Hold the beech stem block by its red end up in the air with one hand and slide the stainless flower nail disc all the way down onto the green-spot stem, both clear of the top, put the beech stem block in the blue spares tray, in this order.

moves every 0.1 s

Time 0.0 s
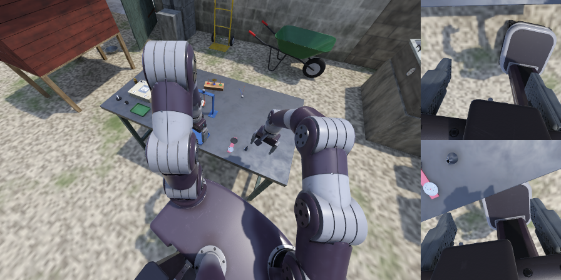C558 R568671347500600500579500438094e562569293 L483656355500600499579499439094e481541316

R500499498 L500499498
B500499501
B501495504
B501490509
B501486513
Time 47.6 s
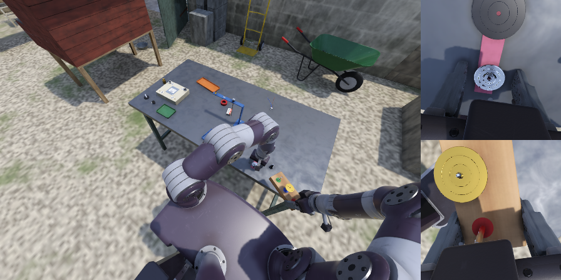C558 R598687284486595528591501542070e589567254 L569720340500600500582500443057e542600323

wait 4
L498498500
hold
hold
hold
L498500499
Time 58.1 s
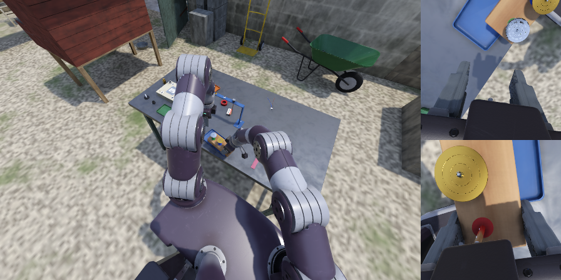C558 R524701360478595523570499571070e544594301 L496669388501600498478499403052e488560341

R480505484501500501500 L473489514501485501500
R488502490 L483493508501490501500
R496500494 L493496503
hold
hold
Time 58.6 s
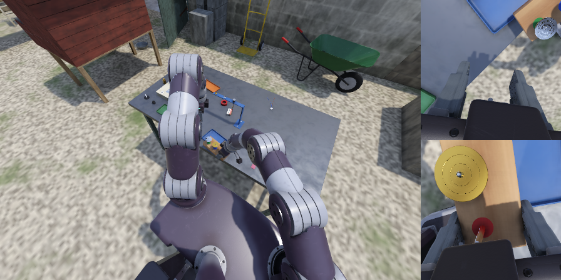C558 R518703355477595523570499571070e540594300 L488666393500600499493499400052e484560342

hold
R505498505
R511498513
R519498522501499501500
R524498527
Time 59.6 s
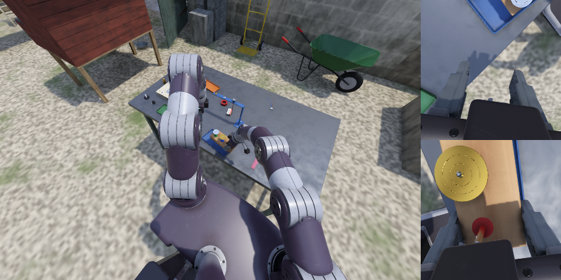C558 R530703369477595523569500572070e548603303 L488666393500600499493499400052e484560341

hold
R495500503
R489503508501500501500
R485506512
R483510513
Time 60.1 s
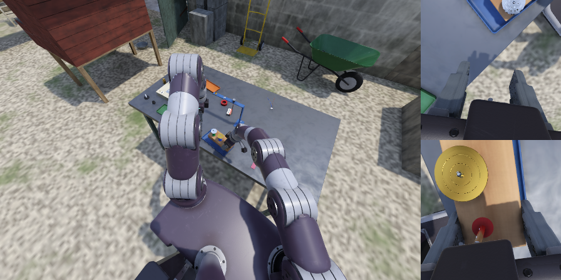C558 R526705372477595523570500572070e546609304 L488666393500600499493499400052e484560342

R486515510
R491520506
R497518502
R500515499
R500509499
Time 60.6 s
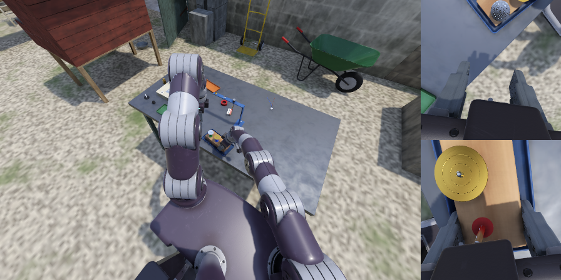C558 R522715375477594523570499572070e544626302 L488666393500600499493499400052e484560341

R500505499
R500501498
hold
hold
R501498498
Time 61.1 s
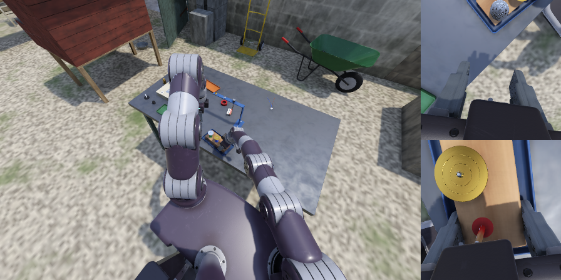C558 R522716376477594524570499572070e544629302 L488666393500600499493499400052e484560342

hold
hold
hold
hold
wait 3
R500498498500500500510
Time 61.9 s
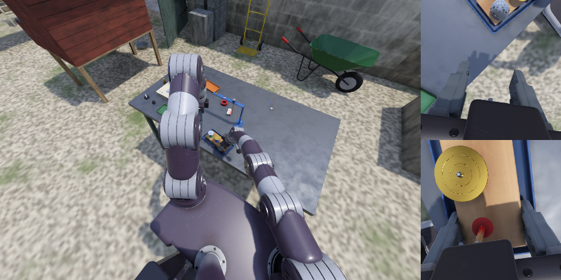C558 R522716376477594523569499572071e544628302 L488666393500600499493499400052e484560342

hold
hold
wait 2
R501496497
R502490495500501500514
R505479493
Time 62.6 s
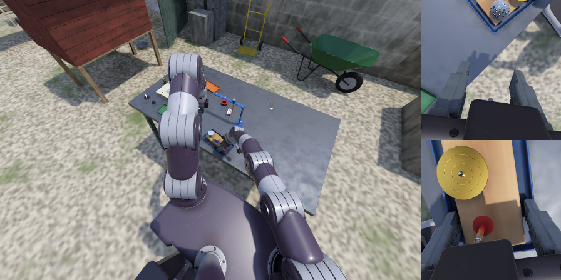C558 R522714376477594524570499571092e544624302 L488666393500600499493499400052e484560342

R507471491500500500500
R508463491
R508462490
R507469491
R505477493
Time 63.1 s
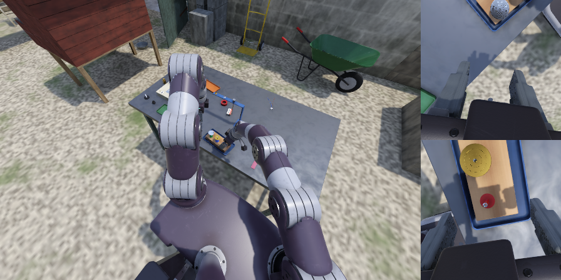C558 R526699372477594524570499571094e546600303 L488666393500600499493499400052e484560342

R502488496
hold
R500499499
hold
hold
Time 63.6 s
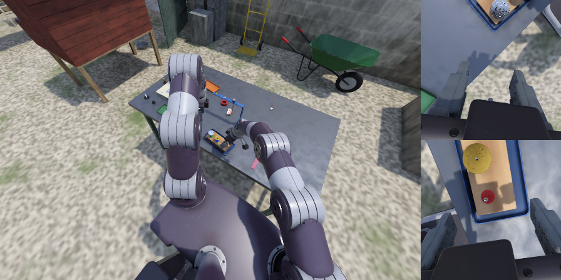C558 R526695371477594524570500571094e546598303 L488666393500600499493499400052e484560342

hold
hold
hold
hold
hold
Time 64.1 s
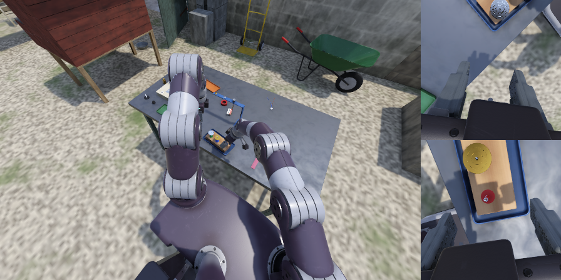C558 R526695371477594523570500571094e546598303 L488666393500600499493499400052e484560342

hold
